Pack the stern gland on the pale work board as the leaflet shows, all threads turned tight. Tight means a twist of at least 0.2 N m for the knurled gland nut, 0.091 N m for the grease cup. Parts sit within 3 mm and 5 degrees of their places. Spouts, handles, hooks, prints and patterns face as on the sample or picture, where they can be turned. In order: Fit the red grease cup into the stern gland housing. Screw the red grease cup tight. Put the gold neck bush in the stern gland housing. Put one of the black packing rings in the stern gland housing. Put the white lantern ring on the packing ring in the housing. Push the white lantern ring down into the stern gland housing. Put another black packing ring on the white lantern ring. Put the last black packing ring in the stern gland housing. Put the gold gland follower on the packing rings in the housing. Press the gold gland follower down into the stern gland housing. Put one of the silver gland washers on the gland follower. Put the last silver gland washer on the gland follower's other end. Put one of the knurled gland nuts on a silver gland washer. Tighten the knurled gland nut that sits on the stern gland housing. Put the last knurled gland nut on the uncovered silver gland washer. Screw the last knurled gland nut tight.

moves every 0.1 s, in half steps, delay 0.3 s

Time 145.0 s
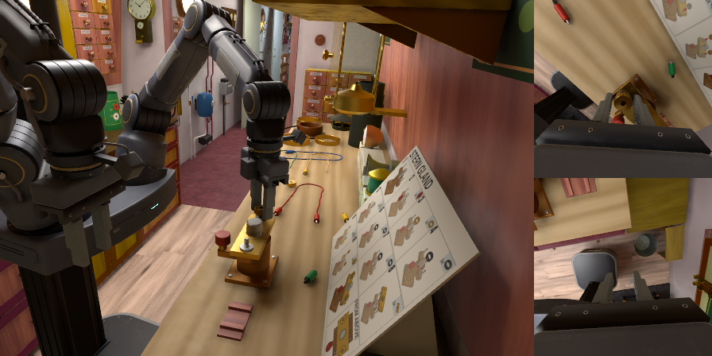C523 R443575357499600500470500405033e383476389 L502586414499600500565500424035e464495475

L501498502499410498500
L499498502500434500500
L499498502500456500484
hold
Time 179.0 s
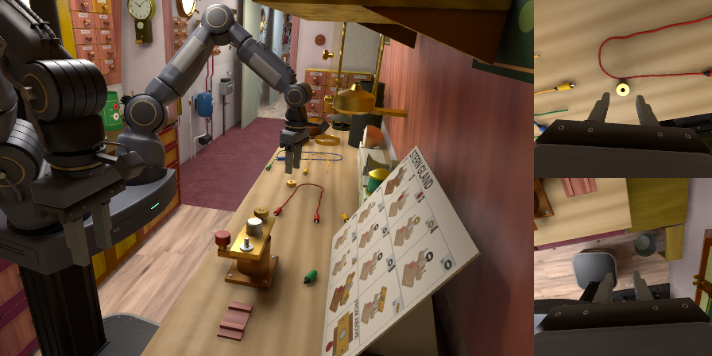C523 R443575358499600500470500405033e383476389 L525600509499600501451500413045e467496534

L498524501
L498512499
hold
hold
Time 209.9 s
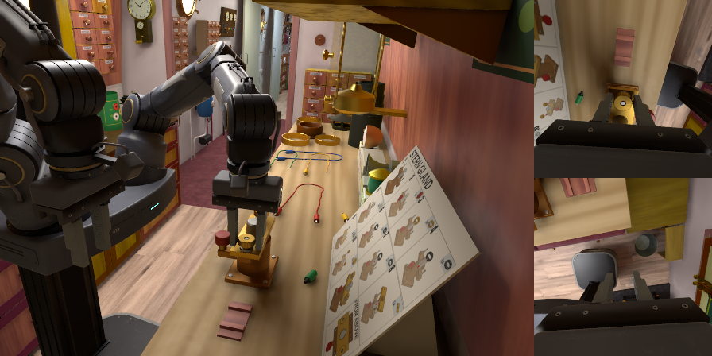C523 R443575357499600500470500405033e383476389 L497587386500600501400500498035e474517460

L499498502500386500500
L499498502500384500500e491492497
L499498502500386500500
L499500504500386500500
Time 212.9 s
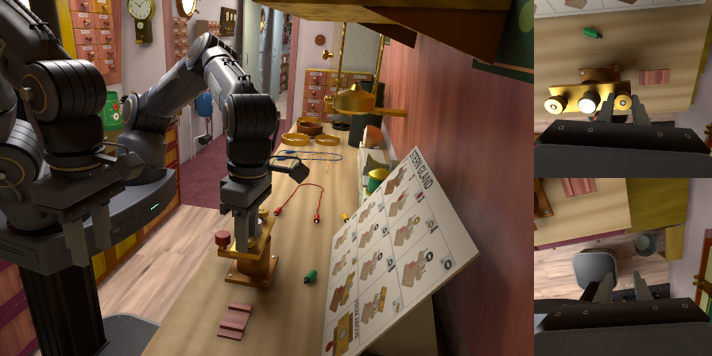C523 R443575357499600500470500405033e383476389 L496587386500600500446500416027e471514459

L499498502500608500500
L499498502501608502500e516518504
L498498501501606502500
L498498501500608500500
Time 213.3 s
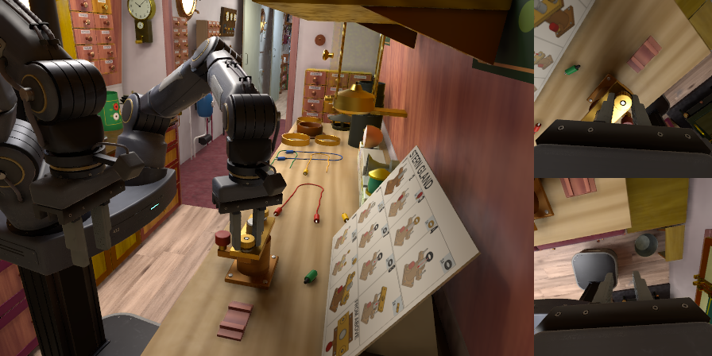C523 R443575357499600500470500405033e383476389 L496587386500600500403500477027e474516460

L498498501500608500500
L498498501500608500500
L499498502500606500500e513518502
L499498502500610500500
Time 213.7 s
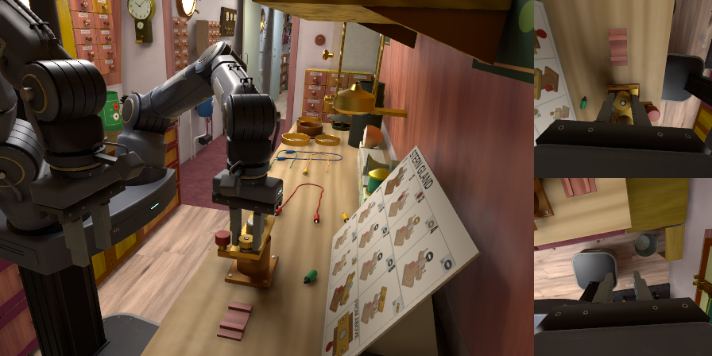C523 R443575357499600500470500405033e383476389 L497587386501600500414500551027e476519461

L499498502500610500500
L499498502500608500500
L499498502500602500500
L499498502500582500500
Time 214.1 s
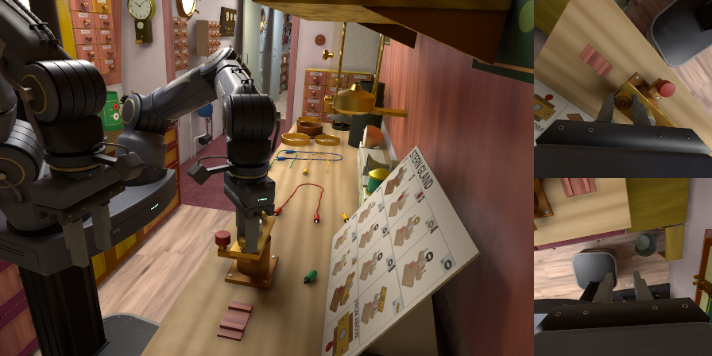C523 R443575357499600500470500405033e383476389 L497587386501600500474500597027e479521462

L499498502500556500500
L499498502500530500500
hold
hold
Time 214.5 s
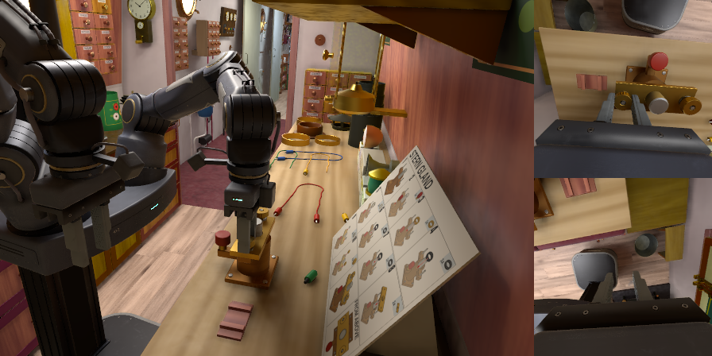C523 R443575357499600500470500405033e383476389 L497587386501600500529500596028e480523463

L497498503500506500510
L497498503500504500508
hold
hold
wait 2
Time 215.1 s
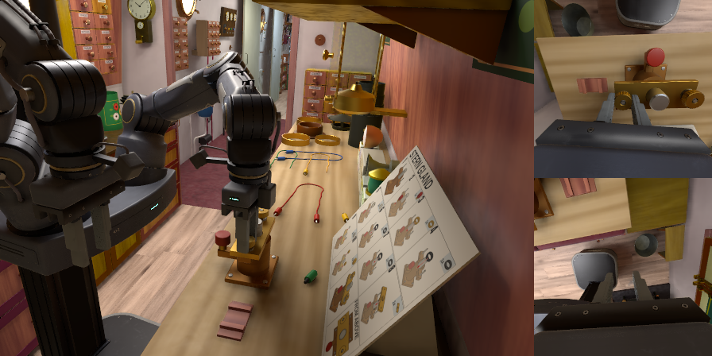C523 R443575357499600500470500405033e383476389 L497587386501600500533500595028e480523463

L501494502
L501472502
L495446506500498500500e494486502
L484424523500484500500
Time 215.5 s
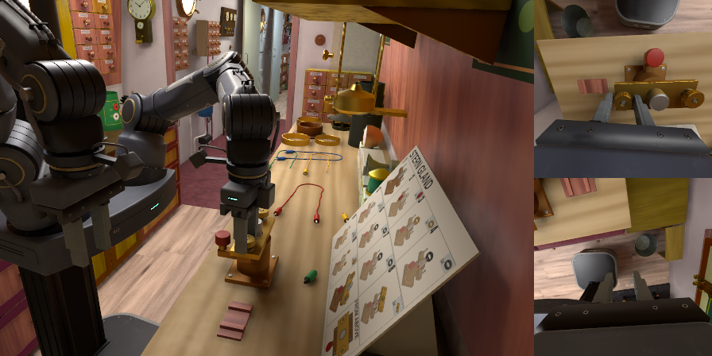C523 R443575357499600500470500405033e383476389 L496587386500600500534500594036e480523463

L473420543500466500500
L459438564500442500500
L448462578500424500500
L446478585500414500500
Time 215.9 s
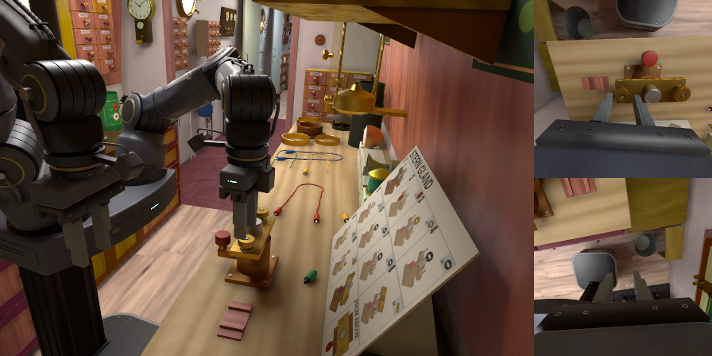C523 R443575357499600500470500405033e383476389 L495576388501600500527500596036e478516467

L444480585500412500500
L453484572501426502500
L464488554501444502500e483468547
L479494529501468502500
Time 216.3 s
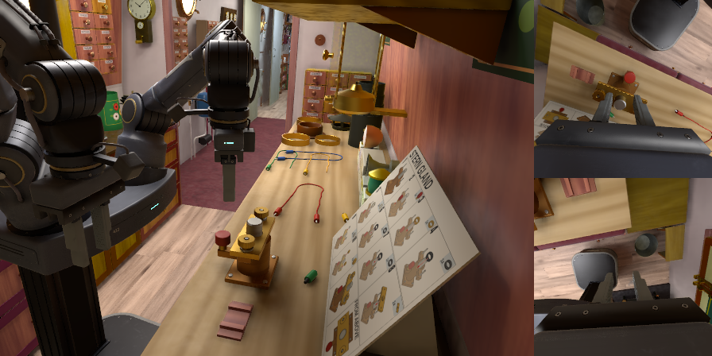C523 R443575357499600500470500405033e383476389 L484568404501600500474501596036e475501484

L493496511
L499498502
hold
hold
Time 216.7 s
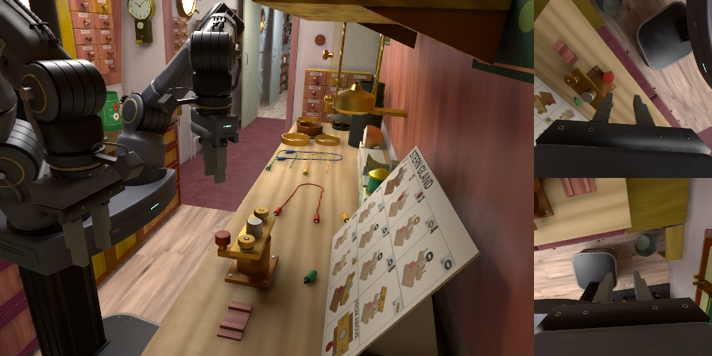C523 R443575357499600500470500405033e383476389 L478566413501600500443500582036e472497490

hold
hold
L498498501
hold
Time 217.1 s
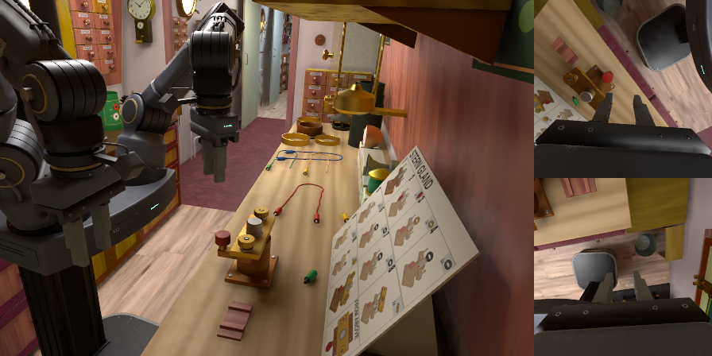C523 R443575357499600500470500405033e383476389 L478566413500600500443500582036e472497490

hold
hold
hold
hold
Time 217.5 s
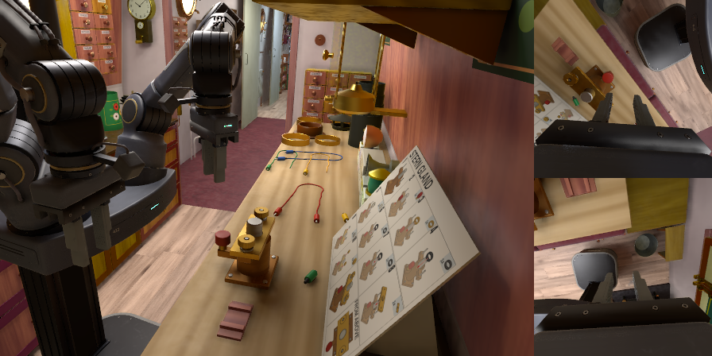C523 R443575357499600500470500405033e383476389 L478566413500600500443500582036e472497490

done
